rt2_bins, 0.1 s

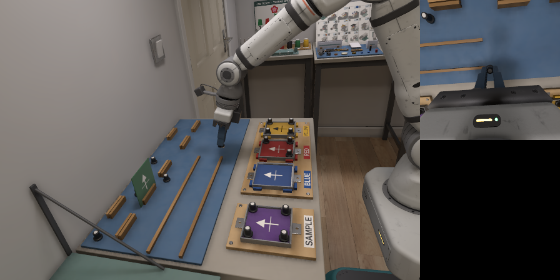R 591 -86 67, 25 -1 -97, -5 -100 0, 13. Base. Camera 403 676 506, 25 -84 -48, -97 -21 -13

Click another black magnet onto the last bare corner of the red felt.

0 111 130 128 128 128 128 254 128 128 128
